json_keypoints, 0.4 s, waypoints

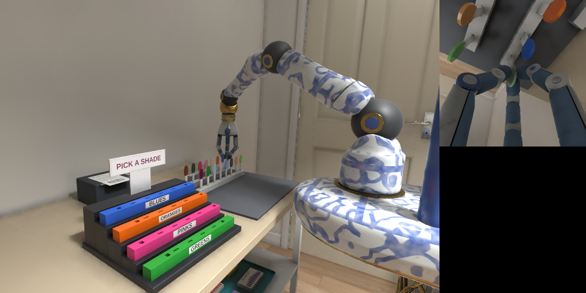R 608 -200 83, 1 0 -100, 100 0 1, 6, tips 0 -10 147, 10 7 147, -9 6 148. Base. Camera 28 758 325, 53 -83 -18, -84 -55 3
{"arm": {"points": [607.8, -200.2, 202.6, 595.4, -199.7, 82.5, 621.5, -199.6, 82.6], "thumb": [0.0, -10.4, 147.3], "index": [10.3, 6.7, 146.9], "middle": [-8.8, 5.7, 147.7]}, "base": [0.0, 0.0, 0.000]}

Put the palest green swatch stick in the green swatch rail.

{"arm": {"points": [606.9, -200.4, 232.6, 593.1, -199.9, 112.5, 622.1, -199.8, 112.7], "thumb": [0.0, 10.3, 134.9], "index": [-10.0, -6.3, 131.4], "middle": [12.2, -8.8, 130.3]}, "base": [-0.1, 0.0, 0.000]}
